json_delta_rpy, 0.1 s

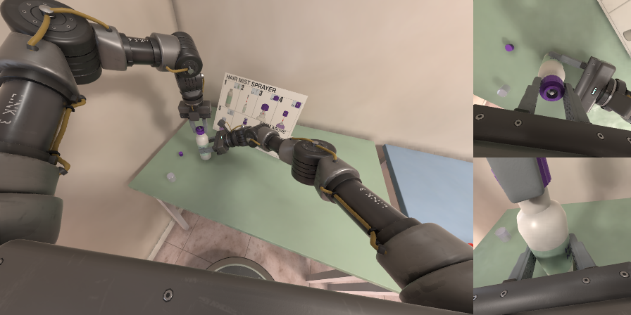R 608 231 72, -5 93 -37, 100 6 0, 50. L 608 227 173, 1 0 -100, 15 -99 0, 36. Base. Camera 124 10 601, 63 9 -77, 13 -99 0

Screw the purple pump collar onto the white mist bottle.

{"right": {"grip": 0.37}, "left": {"position": {"x": 0.1, "y": -0.1, "z": -0.4}, "grip": 0.27}}
